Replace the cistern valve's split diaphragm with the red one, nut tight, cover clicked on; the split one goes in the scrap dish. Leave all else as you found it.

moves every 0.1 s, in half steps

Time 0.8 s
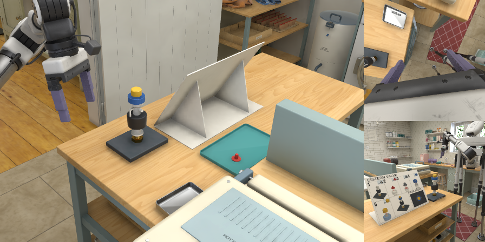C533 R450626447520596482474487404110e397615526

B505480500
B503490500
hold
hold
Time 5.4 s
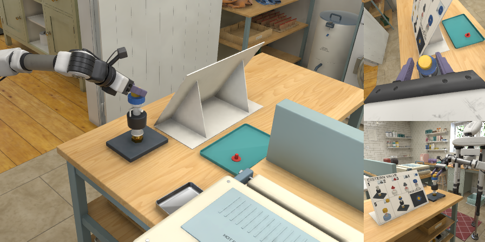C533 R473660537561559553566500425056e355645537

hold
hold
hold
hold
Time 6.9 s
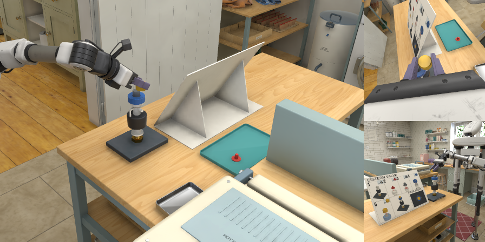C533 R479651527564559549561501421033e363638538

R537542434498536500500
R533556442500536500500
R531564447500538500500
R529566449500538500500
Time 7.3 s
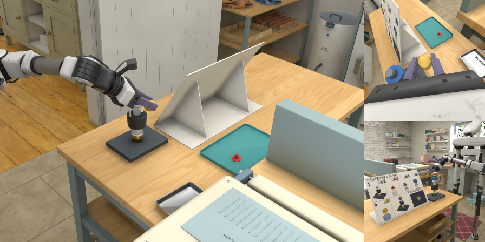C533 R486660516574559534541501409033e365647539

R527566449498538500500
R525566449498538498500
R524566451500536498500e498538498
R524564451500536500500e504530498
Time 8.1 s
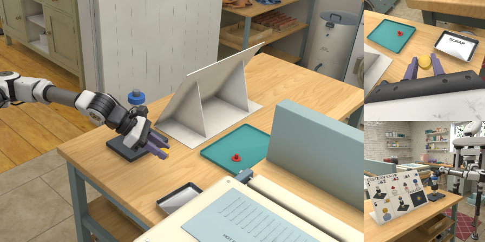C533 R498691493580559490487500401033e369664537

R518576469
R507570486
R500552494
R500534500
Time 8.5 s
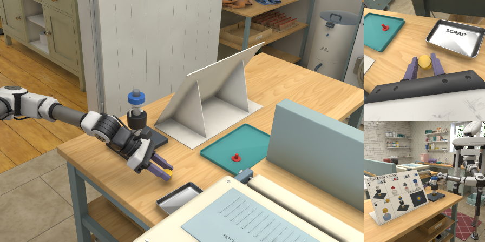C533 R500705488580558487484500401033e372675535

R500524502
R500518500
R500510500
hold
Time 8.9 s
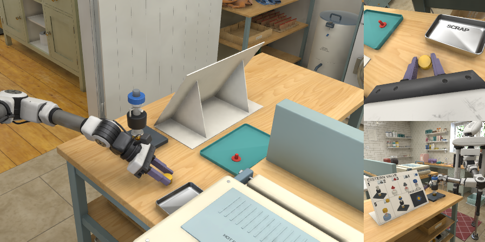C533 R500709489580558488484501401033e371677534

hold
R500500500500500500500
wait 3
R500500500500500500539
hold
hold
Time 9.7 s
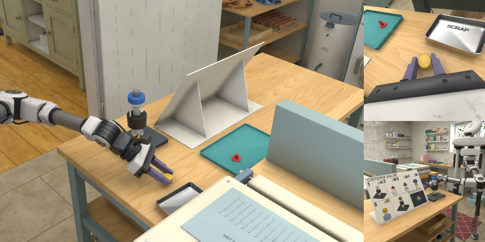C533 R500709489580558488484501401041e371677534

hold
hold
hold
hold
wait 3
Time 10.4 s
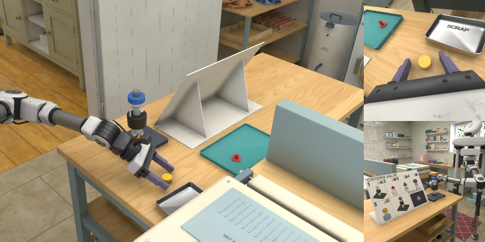C533 R500709489580558488484501401072e371677534

R500480500500500502500
R500454504
R499430514
R499414528506504500500e497422518
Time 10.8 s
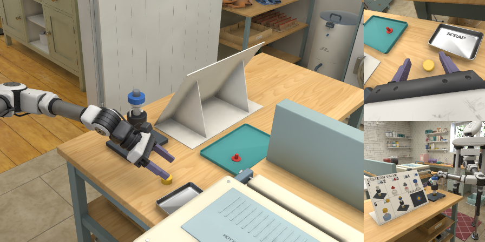C533 R500698491580559488484501401072e372671536

R498410540528516505500
R498416548551530513500
R498426548569546519500
R496434544575556524500
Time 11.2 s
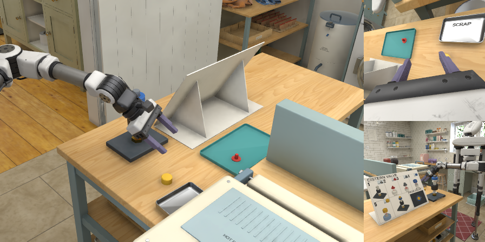C533 R500681500570571494458535416072e374641538

R496438542575564526500e531384478
R494438540571570530500e531416478
R492438542564576533500e535436478
R490438542558580535500e537452480
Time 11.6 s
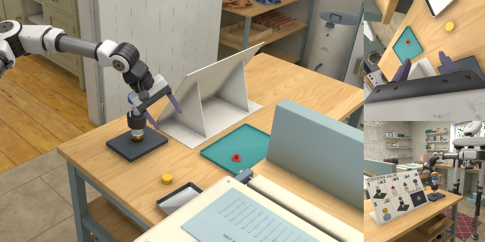C533 R498667509551586502418550473072e380621534

R484442543550584537500
R476448547544586536500e536496492
R463456552536590536500e530510498
R453470556528592537500e522504497
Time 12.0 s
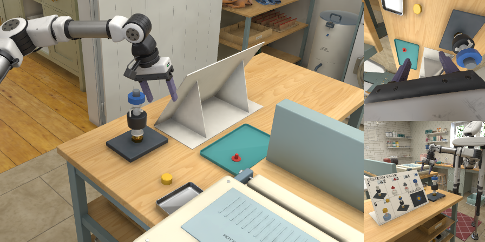C533 R492657519528596503413524543072e387618532

R443482555522596537500
R437494551514596537500
R431504553506584532500
R431508551503570526500e480500505
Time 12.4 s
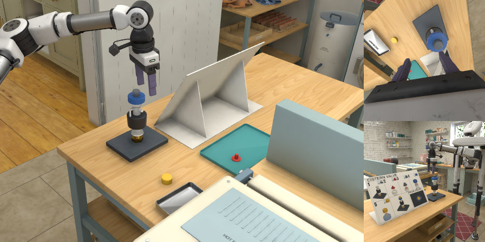C533 R478655530506600501455502589072e388619532

R442508541499544516500e474492503
R460506530500520508500e476496503
R481504515e488504503
R494502506
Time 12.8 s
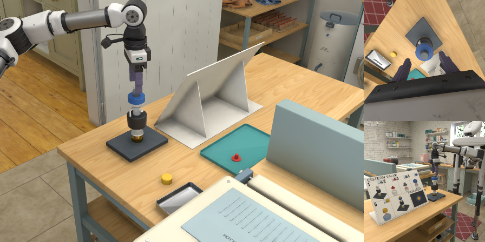C533 R471656535500600500469500595072e383618532

hold
hold
hold
R502518500
R502536500
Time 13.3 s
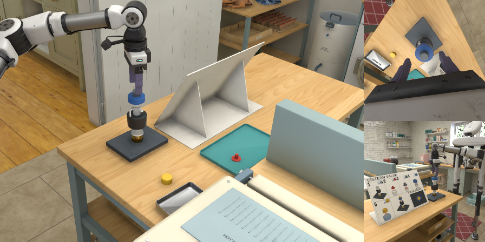C533 R471659535500600500469500595072e383619533

R500546500
R500544500
R500534500
R500522500
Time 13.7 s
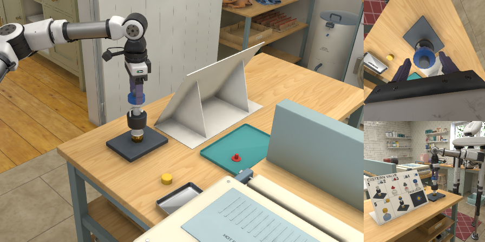C533 R471667535500600500469500595072e382623534

R500510500
hold
hold
R500500500500500500470
hold
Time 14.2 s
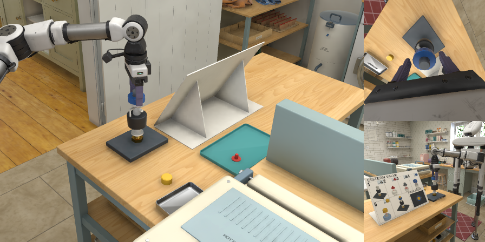C533 R471668535500600500468500595070e382624534

hold
hold
hold
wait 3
R500500500500456500500
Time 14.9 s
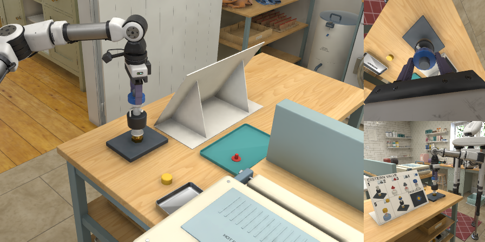C533 R471668535500600500468500595054e382624534

R500500500500412500500
R500500500500394500500
R500500500502394502500
R502500498502392502500
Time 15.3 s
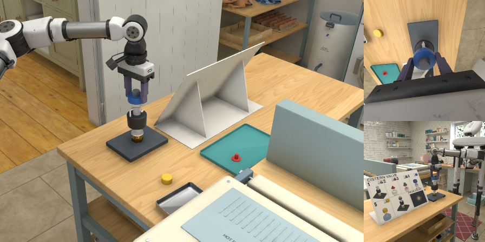C533 R471667535500600500414500552054e381620533

R502500498502392502500e501468488
R502500500502394502500e502484494
R502500500502394502500e504498498
R502500500500392502500
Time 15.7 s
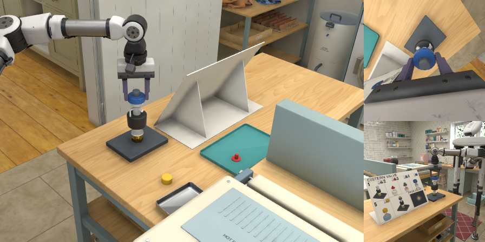C533 R471667535500600500403501475054e381617532

R502500498500392502500e504498498
R502500498500392502500e506502500
R502500498500394502500
R502500500500394502500e506506502
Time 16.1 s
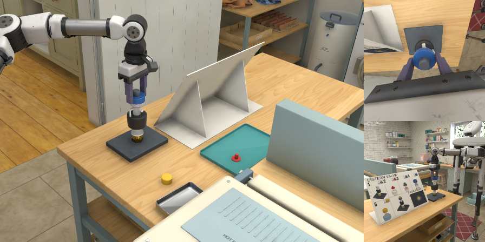C533 R471667535500600500450500413054e381615532

R502500500500392502500
R504500500500392500500e504494496
R504500500500392500500e504508502
R504500500500394500500
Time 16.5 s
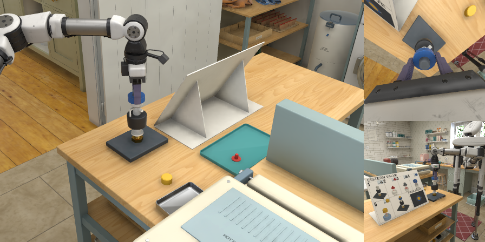C533 R471667535500600500527500404054e381616532

R502500500502394500500e502496498
R502500500502392500500e504508502
R502500500502392500500
R502500500502394502500e504492496
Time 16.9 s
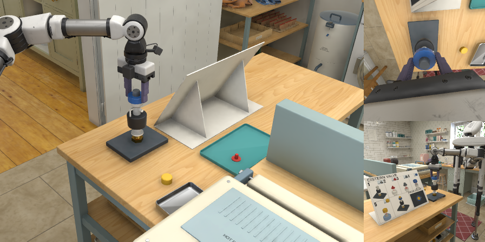C533 R471667535500600500588500452054e381616532

R502500500502394502500e504502500
R502500502502392502500
R502500502502392502500e504500500
R502500502502392502500e506506502
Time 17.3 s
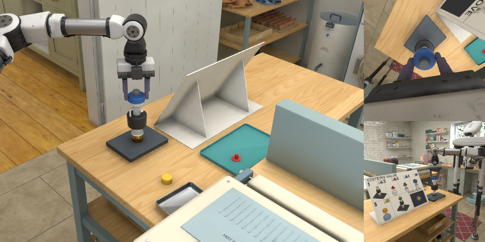C533 R471667535501600500596499528054e381616532

R502500500502392502500
R502500500500392502500
R502500500500400502500
R502500500500438502500
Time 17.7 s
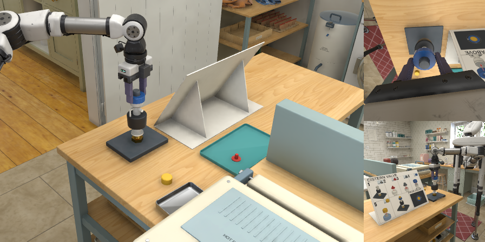C533 R471667535500600500548499587054e381612530

R502500500500478502500
hold
hold
R500500500500500500500
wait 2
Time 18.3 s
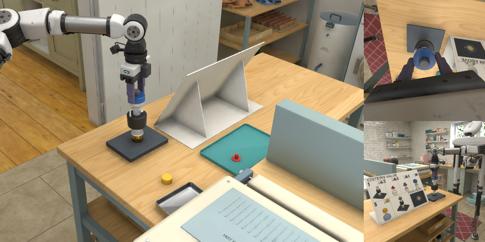C533 R471667535500600501539500592054e381611530

hold
R502500500500506500512
R502500500500518500500
R502500500498556500500
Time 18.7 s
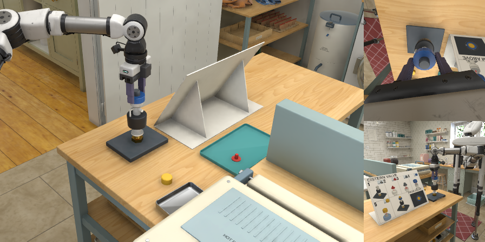C533 R471667535500600501549500587054e381612530

R502500500498592500500
R500500500498608500500
R500500500500612500500
R500500500500612500500
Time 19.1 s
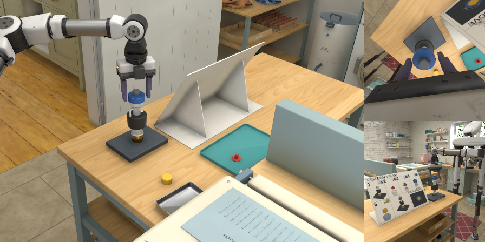C533 R471667535500600500596500527066e381617532

R500500500500612500500
R500502500500612500500
R500500500498612500500
R500500500498612500500
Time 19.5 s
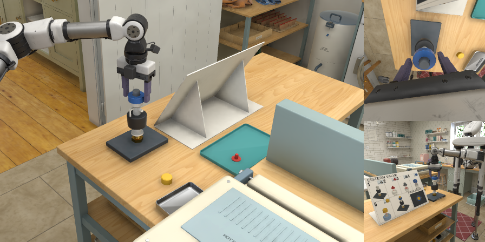C533 R471667535500600500585500447066e382622534

R500500500500612500500
R500500500500612500500
R500500500500612500500
R500500500498612500500e502502500
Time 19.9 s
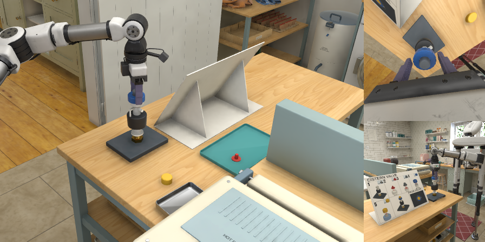C533 R471667535500600500518500402066e383626535

R500500498500612500500
R500500500500610500500
R500502500498610500500
R500500500498612500500e498490498
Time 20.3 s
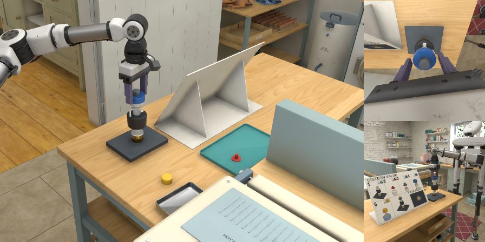C533 R471667535500600500449500414066e383628535

R500500500500612500500
R500498500500612500500
R500502500498612500500e502508502
R500500500498612500500e498484496
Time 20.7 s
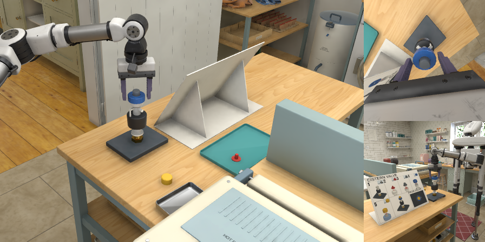C533 R471667535500600500400500490066e383627535

R500500500500612500500
R500498500500612500500
R500502500498604500500
R500500500500566500500
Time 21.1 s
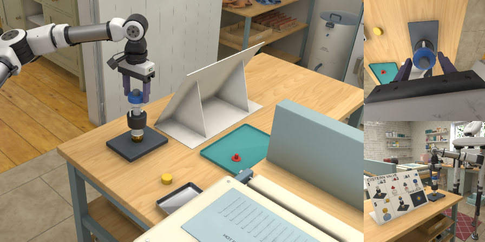C533 R471667535500600500418500557066e383628535

hold
hold
hold
R500500500500494500476
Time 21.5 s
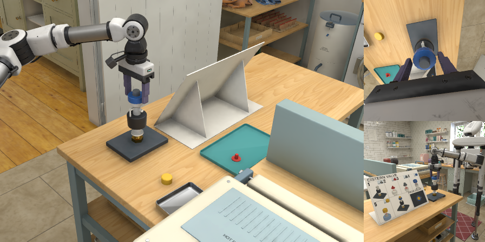C533 R471667535500600500424500565066e383628535

R500500500500482500500
R500500500500446500500
R500500502500410500500
R500500500500392500500
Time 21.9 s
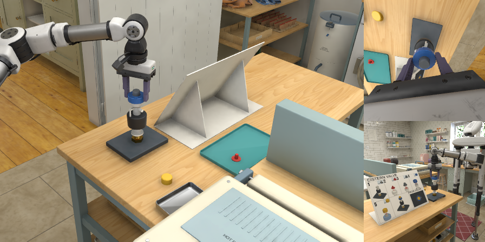C533 R471667535500600500403500523054e383626535

R502500500500388500500
R502500500500388500500
R502500500502388500500
R502500500502388500500
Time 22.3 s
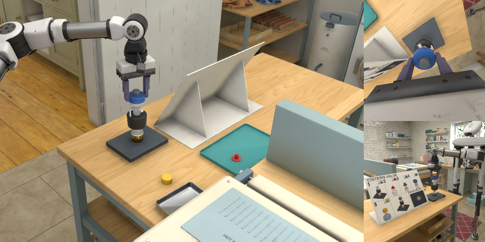C533 R471667535500600500417500444054e382622534

R502500500502388500500
R502500500502390500500
R502500500502390500500
R502500500502388500500e500486496
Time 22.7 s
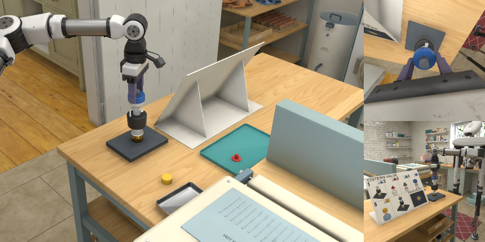C533 R471667535500600500485500401054e381617532

R502500500502388500500e502498500
R502500500502388500500
R502500500502388500500e502502500
R502500502502388502500
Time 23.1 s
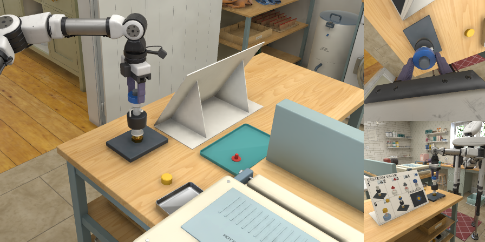C533 R471666535500600499563499422054e381616532

R502500502502388502500e504488494
R502500502504388502500e504502500
R502500502504388502500
R502500502504388502500e504492496
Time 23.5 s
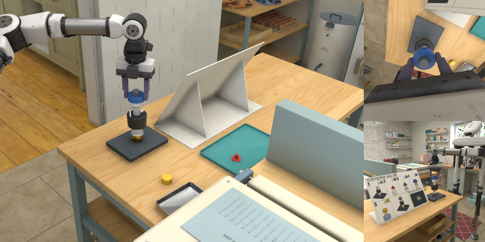C533 R471666535501600499600499493054e381616532

R502500502502388504500e506504500
R502500502502390504500
R500500502502390504500e506498498
R500500502500388504500e506502500
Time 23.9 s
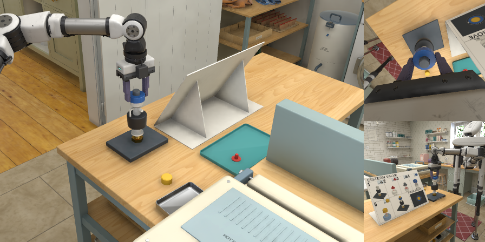C533 R471666535501600500573499568054e381615532

R500500502500394502500
R500500502500434502500e506492496
R500500502500476502500
hold
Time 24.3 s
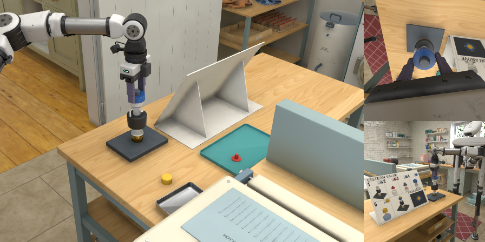C533 R471666535501600501540499591054e381615531

hold
R500500502498506502512
R500500502498518502500
R500500502498554502500
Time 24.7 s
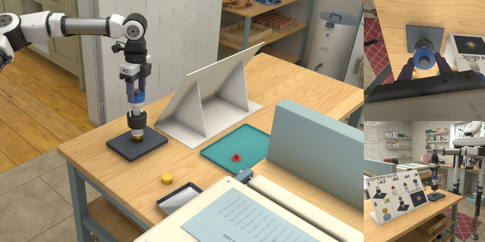C533 R471666535500600501549499587054e381615531

R500500502498592502500
R500500502498610502500
R500500500498614502500
R500500498498614500500
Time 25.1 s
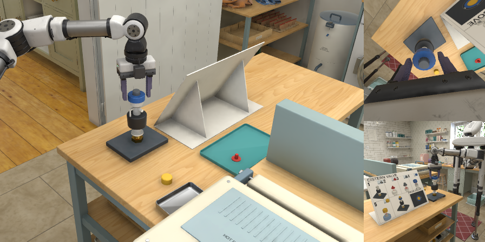C533 R471666535500600500597500526066e382620533

R500500498500612500500
R500502500500612500500
R500500500500612500500
R500500500498612500500
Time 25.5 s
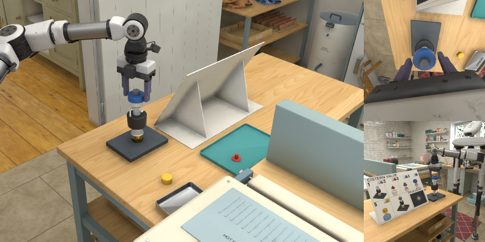C533 R471666535500600500584500446066e382624534

R500500498498612500500
R502500500500612500500e500500500
R500500500500612500500
R500498500500612500500
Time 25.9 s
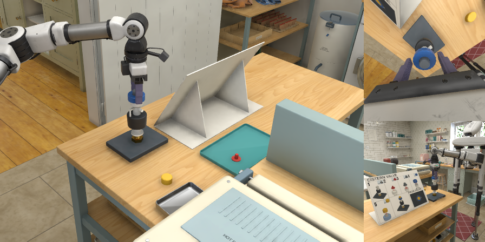C533 R471666535500600500527500404066e383626535

R500502500498612500500e502508502
R500500500498612500500e496490498
R500500500500612500500
R500498500500612500500
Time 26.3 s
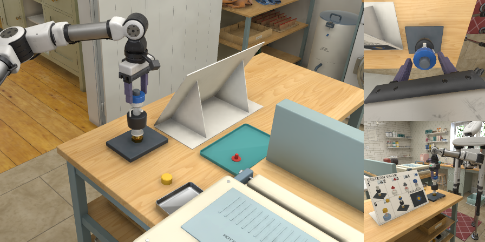C533 R471666535500600501439500421066e383626535

R500500500498612500500e498500500
R500500500498610500500e496484496
R500500500500610500500
R500500500500612500500
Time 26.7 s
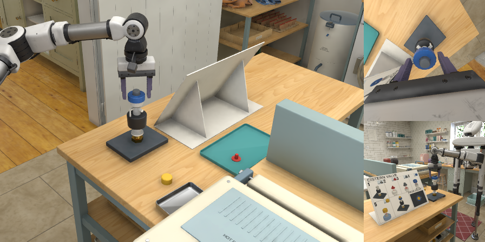C533 R471666535500600500400500491066e383625535

R500502500498612500500e498506502
R500500500498612500500e498490498
R500498500500604500500
R500500500500566500500
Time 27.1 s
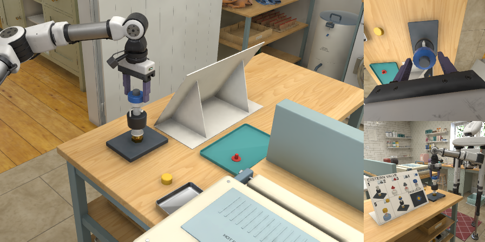C533 R471666535500600500422500563066e383626535

R500502500500524500500
R500500500500504500500
hold
hold
R500500500500494500476
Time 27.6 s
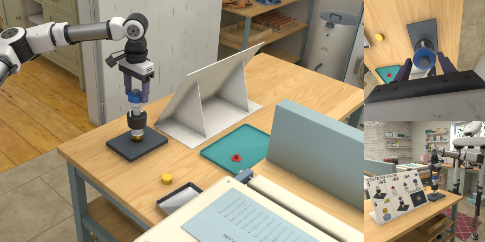C533 R471666535500600500425500567066e383626535

R500500500500482500500
R500500500500446500500
R500500500502408500500
R498500500502390500500
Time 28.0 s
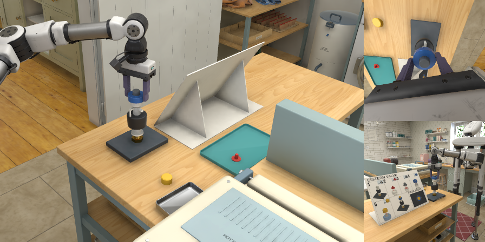C533 R471666535500600500406500534054e382624535

R500500500500388500500
R500500500500388500500
R500500498500388500500
R502500498500388500500
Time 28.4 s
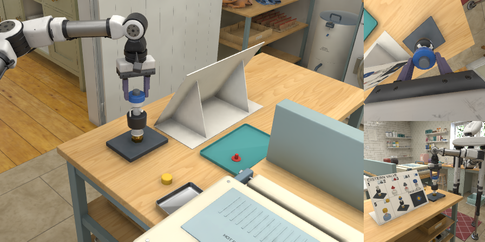C533 R471666535500600500412500453054e382620533

R502500500502388500500
R502500500502388500500
R502500500502388500500e500496498
R502500500502388500500
